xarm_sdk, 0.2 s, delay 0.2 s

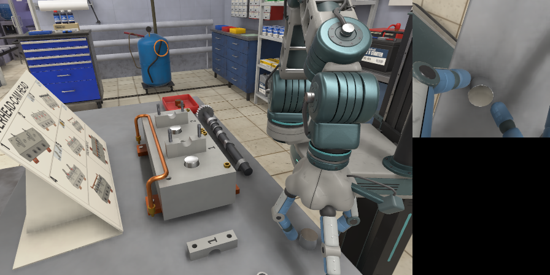R 230 388 31, 0 0 -100, 100 -2 0, 42, tips 0 -31 158, 124 0 138, 0 30 158, -124 0 138. Base. Camera 386 738 413, 8 -88 -47, -100 -8 -3
arm.set_servo_cartesian([230.0, 388.4, 31.0, 180.0, -0.1, 88.7])
arm.set_gripper_position(222)
arm.move_thumb(0.0, -30.6, 157.6)
arm.move_index(123.8, 0.0, 138.3)
arm.move_middle(0.0, 30.3, 157.6)
arm.move_ring(-123.8, 0.0, 137.8)
base.move(0.0, 0.0, 0.0)

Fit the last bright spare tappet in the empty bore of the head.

arm.set_servo_cartesian([230.1, 388.4, 31.3, 180.0, -0.2, 88.7])
arm.set_gripper_position(156)
arm.move_thumb(0.0, -23.4, 157.6)
arm.move_index(123.9, 0.0, 138.7)
arm.move_middle(0.0, 23.5, 157.6)
arm.move_ring(-123.6, 0.0, 138.2)
base.move(0.1, 0.0, 0.0)
